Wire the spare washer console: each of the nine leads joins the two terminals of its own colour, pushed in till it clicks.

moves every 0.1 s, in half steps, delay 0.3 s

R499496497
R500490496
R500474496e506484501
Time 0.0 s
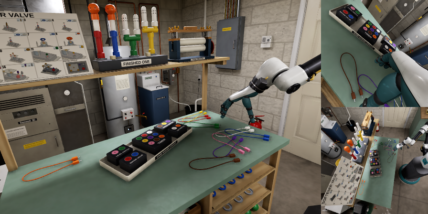C519 R577575426500600500419500559096t515488623i521606624m504606625r487607622l472604602e671499389

R500456496502500501500e506464501
R500438496e501444494
R500438496e492436483
R499442497e492440488
R496450498e494448498
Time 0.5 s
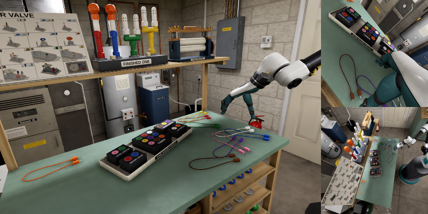C519 R578568425499600500419499559096t515488623i521606624m504606625r487607622l472604602e671491387

R496460500e500458511
R496474500e505474524
R498492499498500499500e506492522
R499500497e505504513
Re505506504
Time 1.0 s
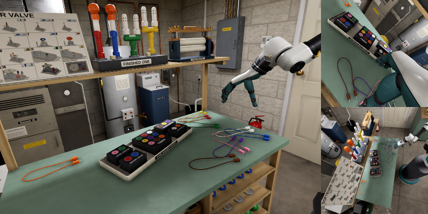C519 R577558426500600500419499559096t515488623i521606624m504606625r487607622l472604602e668480384

hold
hold
E501502
E508519
E521547
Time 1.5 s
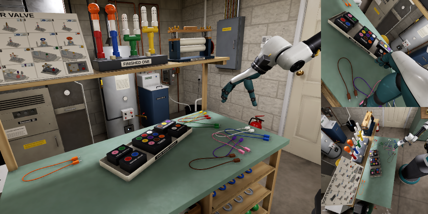C519 R577558426500600500419500559096t515488623i521606624m504606625r487607622l472604602e668478386

E534575
E539587
E534575
hold
hold
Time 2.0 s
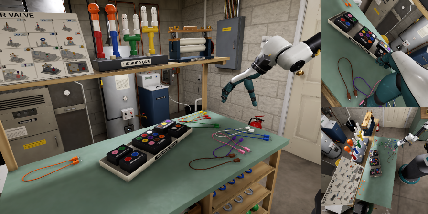C519 R577558426500600500419500559096t515488623i521606624m504606625r487607622l472604602e668478386

hold
hold
hold
hold
hold
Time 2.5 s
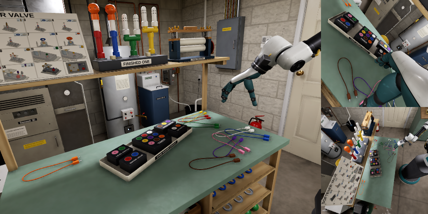C519 R577558426500600500419500559096t515488623i521606624m504606625r487607622l472604602e668478386

B500499500
B502493502
B504483506
B506472509
B507463512
B509455514
B511449517
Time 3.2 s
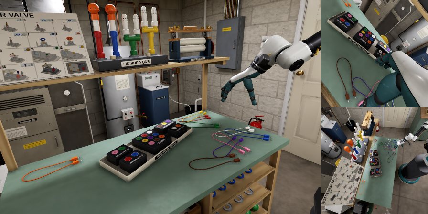C519 R577557428500600500419500558096t515488623i521606624m504606625r487607622l472604602e669478390

B513446518
B513443519
B513443519
B512445518
B511450516
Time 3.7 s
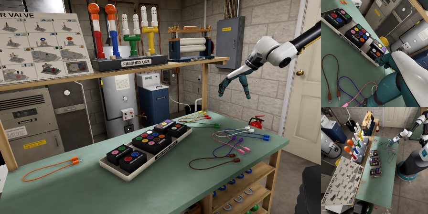C519 R582557450500600500416500554096t515488623i521606624m504606625r487607622l472604602e675478415

B509455515
B508462513
B506472509
B504482506
B502492503
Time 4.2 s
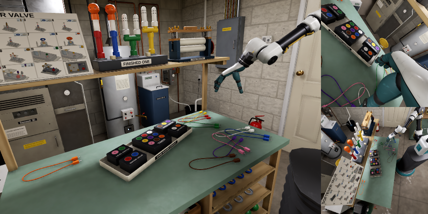C519 R583558473500600499412500548096t515488623i521606624m504606625r487607622l472604602e678477442

hold
hold
hold
hold
hold
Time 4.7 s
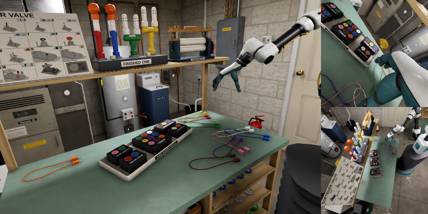C519 R583558477500600500412500547096t515488623i521606624m504606625r487607622l472604602e678477450

hold
hold
hold
hold
hold
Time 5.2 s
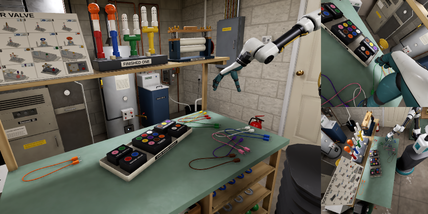C519 R583558478500600500412500547096t515488623i521606624m504606625r487607622l472604602e679478452

hold
Ri499500500m500495500r500499500
Ri497500500m500471496r500482501l500495503
Ri495500500m501447477r501452490l503467506
Rm502448460r502438461l507440489
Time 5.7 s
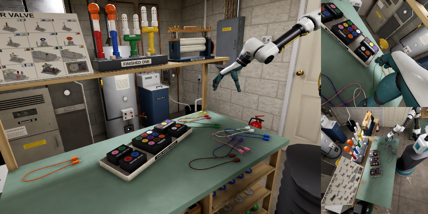C519 R583558478500600500412500547096t515488623i521606624m504606625r487607622l472604602e679478452

Ri497500500m502469456r502457449l507443460
Rm501490472r501483462l502471455
Rm500499489r501498481l500496471
Rm500500496l500502489
R499498499500498500500t500504501i500493501r500500495l501500496
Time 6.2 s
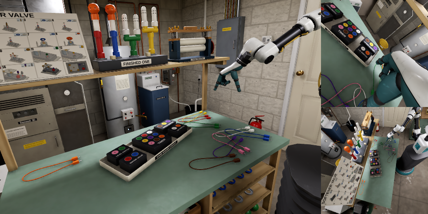C519 R583558478500600500412500547072t515488623i516605624m506544581r489541578l478538580e679478452

R497504503497484506500t500512501i500484501
R495512509494468513500t500513501i500485501
R497520524488460519500t500513500i500487500
R502526537481464521500t500512500i500487500
R504528541477470522500t500513500i500488500
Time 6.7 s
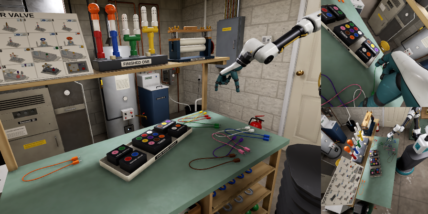C519 R583558478498600499409499541057t515496624i515593625m506544574r490540566l479539560e681480454

R503530535477476520500t500513500i500488500
R503530530477480517500t500511500i500489500
R504528525479480514500t500509500i500495500
R503526521481478515500t500505500
R503524521485476516500i500495499l500500499
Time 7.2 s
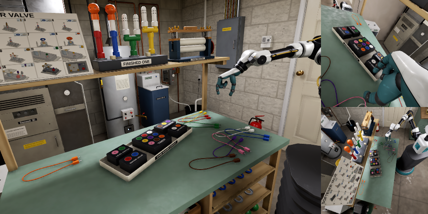C519 R583566487482596477402485516026t515517624i515572625m506544574r490540566l479539560e695520480

R503524521488474519500t500502500i500498500
R501528523493470523500i500498500
R502536528502464528500t500507499i500495499m500500498r500501498l501501498
R500544533510458533500t500502500i500499500m500500501r500501500l501500500
R499558543525454536500t500505499i500496499m500500499r500500499l501500500
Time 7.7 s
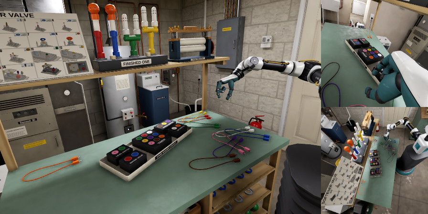C519 R584572492475589462404473501019t515522624i516568625m506544574r490540566l478539559e695543485

R497570545536452538500t500499501i500503501m500500501r500500501l500500501
R496582550547452534500t500499500m500500501r500500501l500500501
R496588553554454530500i499503501
R499592552559456524500
R501594552562456518500
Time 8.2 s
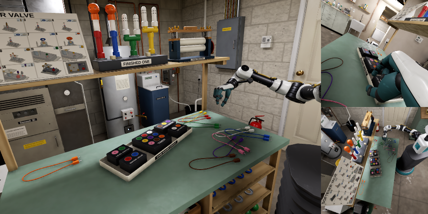C519 R583586502463586465422451461014t515526624i516567625m506544573r490540565l479539559e683570486

R507590552564456509500
R511584553564456504500
R520574550558456498500
R522562544551458494500
R517536526532472494500
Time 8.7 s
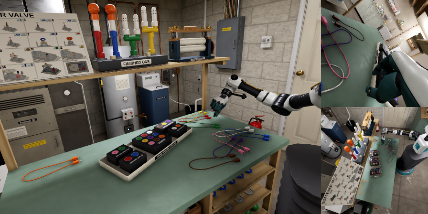C519 R583610517457590494453472416016t515525624i515569626m506544574r490540566l479539560e665585483

R509512511
R504498501504498498500
hold
hold
R504512496501508499500
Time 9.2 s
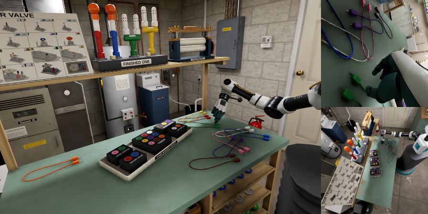C519 R586621525459590510475499403016t515525624i515569626m506544574r490540566l479539560e654588481

R508530494501514499500
R511542494501516499500
R508540497501514501500
R501532499
R497524500
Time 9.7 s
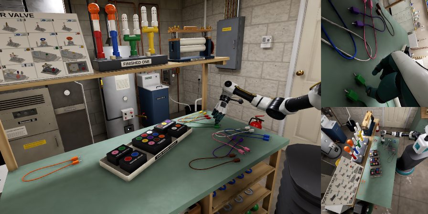C519 R587625525460591513469500405016t515525624i515569626m506544574r490540566l479539560e657589481

R496512499
hold
hold
hold
hold
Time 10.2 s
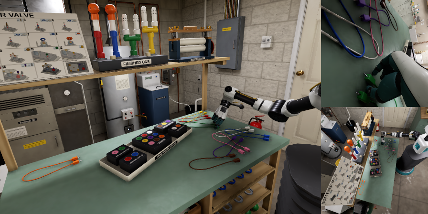C519 R587632526460591515465500406016t515525624i515569626m506544574r490540566l479539560e659592479

R501496496i500499499
R501494496
R501492496
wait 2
R501496496
hold
Rt500504500i500497500
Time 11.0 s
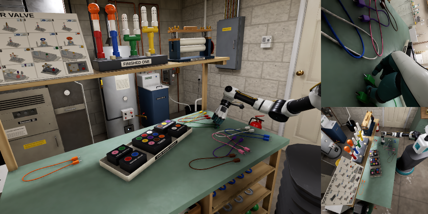C519 R588632525460591515465500406015t515525624i515568625m506544574r490540566l479539560e659592479

hold
Rt500504500
Rt500503500i500497500
Rt500503500
Rt500503500i500497500
Rt499503500i500497500
Rt499503500i500497500
Rt500503500i500497500
Rt500504500i500497500
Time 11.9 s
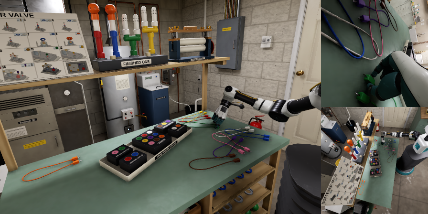C519 R588632525460591515465500406006t515532624i515563625m506544574r490540566l479539560e659592479

Rt500501500i500499500
Rt500502499i500498499m500500498r500500498l500500498
Rt501504499i501496499m500500497r500500497
Rm500500497l500500497
Rm500500497r500501498
Rt500504499r500501498l501501498
hold
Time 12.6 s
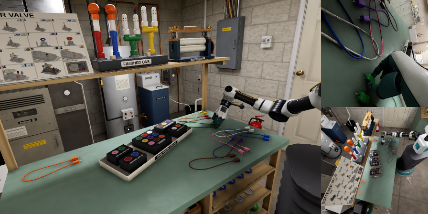C519 R588632525460591515465500406003t515534624i516560625m506544572r490540564l478539558e659592479

hold
R501482496500502500500
R500466494
R496452486497508497500
R490450472493518493500
R479456452485530489500
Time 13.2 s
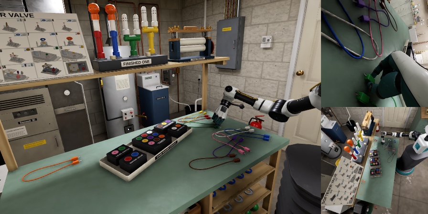C519 R588631525460591515465500406003t515534624i516560625m506544570r490541562l479540556e660592479

R471466436479540487500
R466476427476548484500
R465482423475552483500
R460490419474554482500
R460498416472556480500
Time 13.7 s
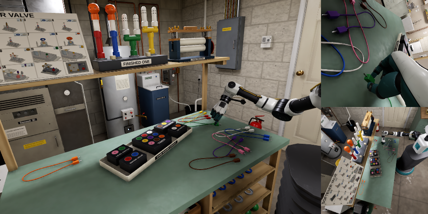C519 R584622517469594514448495415002t515534624i516560625m506544570r490541562l479540556e664592479

R459508414469558480500
R458514412469560480500
R458524409468562479500
R458530412468560479500
R466534427464550481500
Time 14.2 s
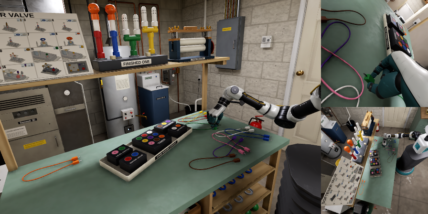C519 R574621495490600499412491453002t515534624i516560625m506544570r490541562l479540556e662604470

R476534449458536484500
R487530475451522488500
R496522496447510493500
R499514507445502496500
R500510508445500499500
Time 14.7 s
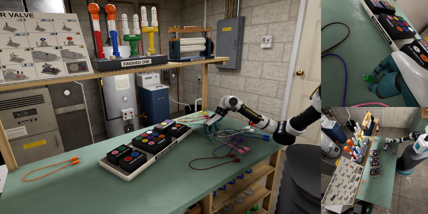C519 R567629478500596474400498492002t515534624i516560625m506544570r490541562l479540556e653614457

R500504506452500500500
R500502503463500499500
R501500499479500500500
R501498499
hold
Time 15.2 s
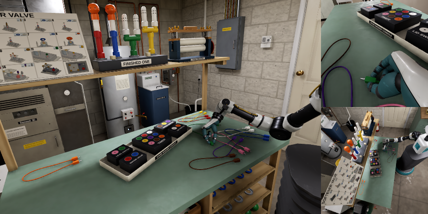C519 R566632477502575434400500497002t515534624i516560625m506544570r490541562l479540556e652610463

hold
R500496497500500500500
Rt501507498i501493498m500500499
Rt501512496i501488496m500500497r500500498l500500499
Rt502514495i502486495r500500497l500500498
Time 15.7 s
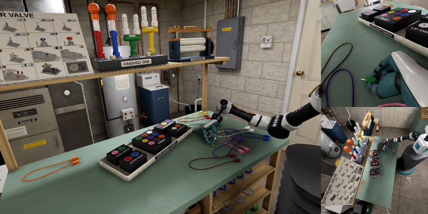C519 R566632477502568427400500497002t515535624i516560625m506544570r490541562l479540556e651608464

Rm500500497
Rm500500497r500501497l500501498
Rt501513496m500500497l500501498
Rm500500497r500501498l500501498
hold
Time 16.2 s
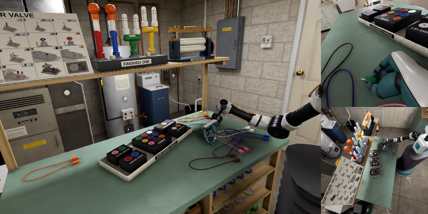C519 R566632477502568427400500497001t515536624i516559625m506544567r490541559l479540554e651608464

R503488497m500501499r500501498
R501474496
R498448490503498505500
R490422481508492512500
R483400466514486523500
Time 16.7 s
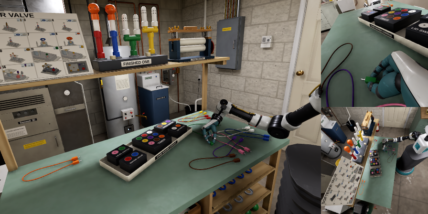C519 R566632477502568427400500497001t515535624i516559625m507544563r490542557l478541551e651608465

R475386450520480534500
R470378441525478541500
R468374437527476545500
R467374435527476545500
R468374434528478547500
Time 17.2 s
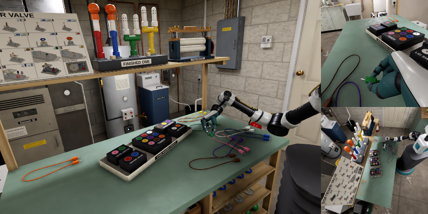C519 R563614472498574433402486488002t515535624i516559625m507545563r490543556l478541551e651606467

R470376435528478547500
R470376435529480548500
R470378435528480547500
R470376435529482548500
R470378435529482548500
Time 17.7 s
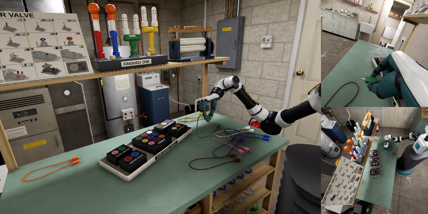C519 R554584457478584450418457463002t515535624i516559625m507545563r490543556l478541551e641603467

R470378435529484548500
R470378435528486549500
R470378435530486551500
R471382436528488549500
R470382438528488549500
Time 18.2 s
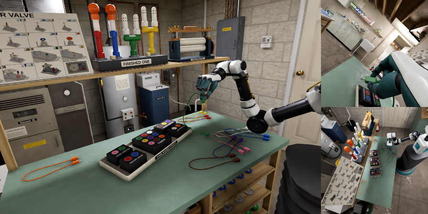C519 R545555443451580466446442439002t515535624i516559625m507545563r490543556l478541551e619597460

R473394443527490545500
R478412450522492538500
R485440465514494526500
R493470483
R500488494502500504500
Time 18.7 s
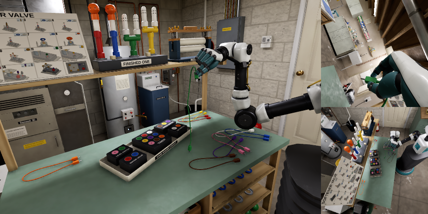C519 R537526429424561477478443421002t515535624i516559625m507545563r490543556l478541551e597583447

hold
hold
R501498496
hold
R501500496
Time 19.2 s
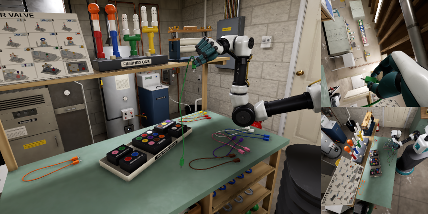C519 R535518425418553479487446417002t515535624i516559625m507545563r490543556l478541551e592579443

hold
hold
hold
hold
hold
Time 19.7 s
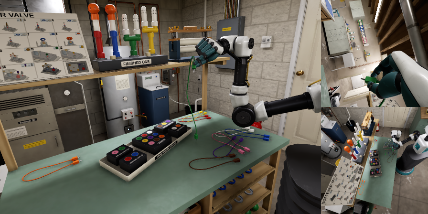C519 R535518425418553479487446417002t515535624i516559625m507545563r490543556l478541551e592579442

B501502501
B506507504
B513516509
B520526515
B526536520
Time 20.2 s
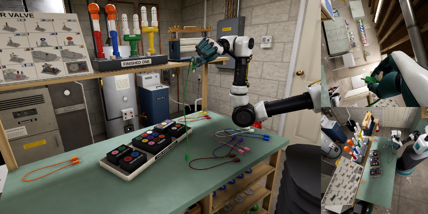C519 R534518425418553478487446417002t515535624i516559625m507545563r490543556l478541551e591579441

R487500490 B531543524
B535549528
B538552530
B540555532
B540555531
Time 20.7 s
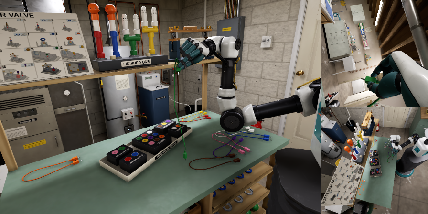C519 R515518410420553474492446416002t515535624i516559625m507545563r490543556l478541551e571579429

B539554531
B537551529
B534546527
B530541523
B524533519
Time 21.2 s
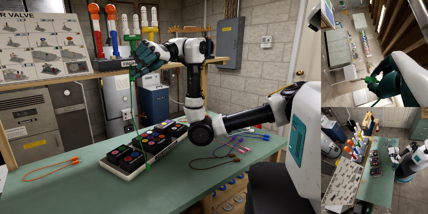C519 R479518379423553465501446416002t515535624i516559625m507545563r490543556l478541551e534579406

B518525514
B511515509
hold
hold
hold
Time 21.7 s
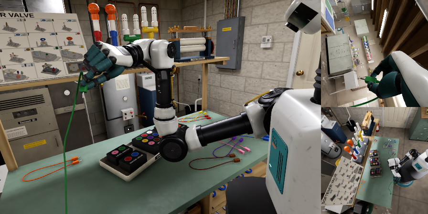C519 R457518354426554459508446416002t515535624i516559625m507545563r490543556l478541551e509579387

hold
hold
hold
hold
hold
